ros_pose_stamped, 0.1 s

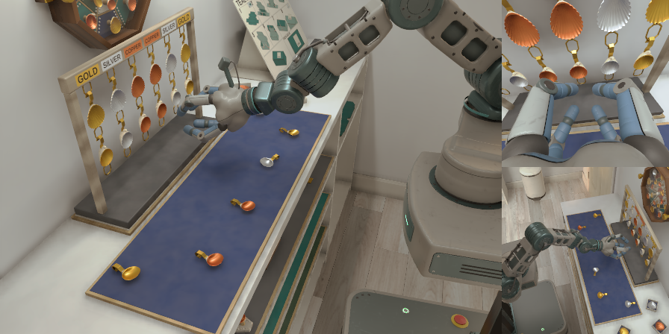R 675 -94 132, 92 -9 -39, -37 -55 -75, 41, tips 0 -30 158, 30 0 157, 0 30 158, -30 0 157. Base. Camera 287 772 631, 22 -79 -57, -97 -26 -2
pose: {position: {x: 0.6751, y: -0.0938, z: 0.1317}, orientation: {x: -0.721, y: 0.418, z: -0.504, w: 0.226}}
gripper: {position: 0.0410}
thumb: {thumb_x: 0.0000, thumb_y: -0.0300, thumb_z: 0.1577}
index: {index_x: 0.0299, index_y: 0.0000, index_z: 0.1573}
middle: {middle_x: 0.0000, middle_y: 0.0300, middle_z: 0.1575}
ring: {ring_x: -0.0300, ring_y: 0.0000, ring_z: 0.1575}
base: {forward: 0.0000, left: 0.0000, turn_left: 0.000}

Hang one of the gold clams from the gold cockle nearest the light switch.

pose: {position: {x: 0.6704, y: -0.0251, z: 0.1257}, orientation: {x: -0.763, y: 0.441, z: -0.428, w: 0.200}}
gripper: {position: 0.0411}
thumb: {thumb_x: 0.0000, thumb_y: -0.0300, thumb_z: 0.1576}
index: {index_x: 0.0302, index_y: 0.0000, index_z: 0.1571}
middle: {middle_x: 0.0000, middle_y: 0.0303, middle_z: 0.1575}
ring: {ring_x: -0.0302, ring_y: 0.0000, ring_z: 0.1574}
base: {forward: -0.0001, left: 0.0000, turn_left: 0.000}
